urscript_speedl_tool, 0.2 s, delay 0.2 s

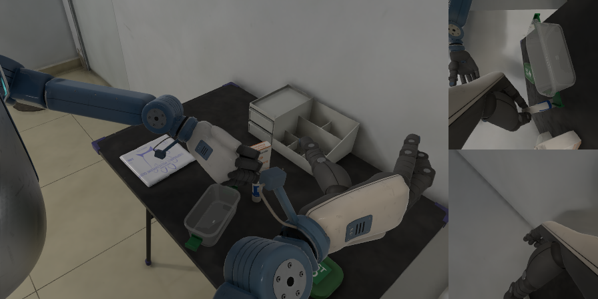R 218 371 439, 20 9 98, 97 -12 -19, 136, tips 21 -15 175, 30 148 177, 6 149 178, -18 150 173, -40 147 146. L 81 630 640, 80 53 28, -33 1 94, 0, tips 21 -51 177, 23 -77 179, 9 -62 106, -14 -57 94, -30 -55 84. Camera 1454, 0 65 76, 100 0 0

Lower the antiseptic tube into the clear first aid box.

speedl(in_tool([0.000, 0.000, 0.000, 0.00, 0.00, 0.00]), a=5) # right
rq_move(0) # right
set_thumb([0.000, 0.000, 0.000]) # right
set_index([0.000, 0.000, 0.000]) # right
set_middle([0.000, 0.000, 0.000]) # right
set_ring([0.000, 0.000, 0.000]) # right
set_little([0.000, 0.000, 0.000]) # right
speedl(in_tool([-0.025, -0.001, -0.018, 0.00, 0.00, 0.00]), a=5) # left
rq_move(255) # left
set_thumb([0.002, -0.032, -0.010]) # left
set_index([0.006, 0.029, -0.012]) # left
set_middle([0.000, 0.000, -0.015]) # left
set_ring([0.000, 0.000, -0.007]) # left
set_little([0.002, -0.003, -0.015]) # left
